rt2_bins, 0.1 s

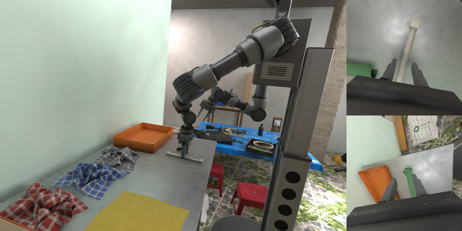R 422 -193 170, 42 0 -91, -91 -4 -42, 40. L 412 165 35, 0 -1 -100, 0 100 -1, 40. Base. Camera 143 1082 452, 35 -91 -21, -92 -38 8

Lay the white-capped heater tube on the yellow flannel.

0 128 128 128 128 128 128 162 128 128 125 128 128 128 162 128 128 128
